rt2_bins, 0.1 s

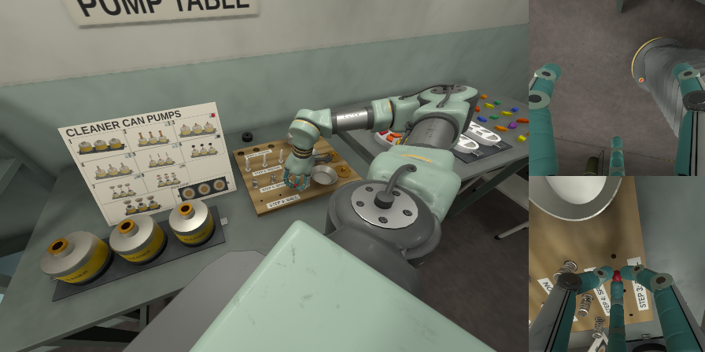R 266 -468 39, 1 0 -100, -27 96 0, 11, tips 0 -14 147, 12 7 147, -11 6 147. L 301 382 189, 0 0 -100, 33 -95 0, 142, tips 0 82 147, 71 -41 147, -71 -41 147. Base. Head -50 48. Camera 73 -61 567, 43 -52 -74, -77 -64 0

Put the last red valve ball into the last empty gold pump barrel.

0 136 143 135 128 128 128 255 128 128 128 128 128 128 128 128 128 128 128 128 128 128 128 0 128 128 128 128 128 128 128 128 128 128 128 128 128 128
